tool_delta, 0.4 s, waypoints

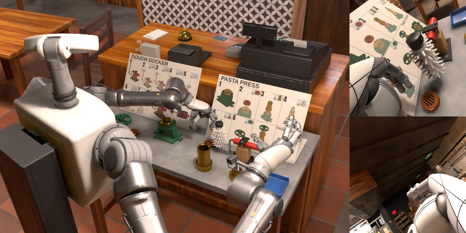R 243 727 982, 9 -2 100, 90 -43 -9, 104, tips 9 -10 133, 25 112 135, 7 113 135, -11 113 131. L 58 1083 1499, 3 100 0, -100 3 -6, 59, tips 12 -13 134, 26 -88 135, 7 -89 135, -11 -43 71. Base. Camera 1174, -4 56 83, 100 6 0

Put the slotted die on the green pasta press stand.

R500500500500500500500i500500500r500500500 L520479565500500503501t500500500i500500500m500500500r500500500 B500500500
